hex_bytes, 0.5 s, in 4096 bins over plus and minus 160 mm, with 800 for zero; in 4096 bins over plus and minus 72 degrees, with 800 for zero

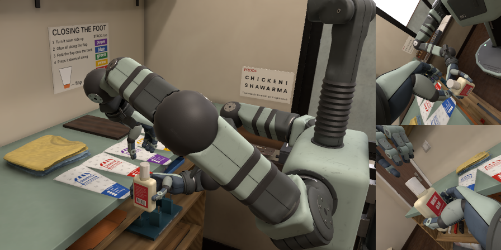R -88 472 761, -50 4 -86, -86 -2 50, 53, tips 12 6 105, 18 72 106, 3 72 106, -11 73 103. L -92 354 755, -1 100 4, -66 3 -75, 39, tips 13 -13 105, 18 -65 106, 3 -65 106, -11 -66 102. Base. Camera 1331, 2 35 94, 100 -4 0

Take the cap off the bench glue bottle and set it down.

80180680180080080085B80C8007FF7F17F280080080080080A7FB7F48077FF8BA809800800821800800800800800800800800800800800800800800800
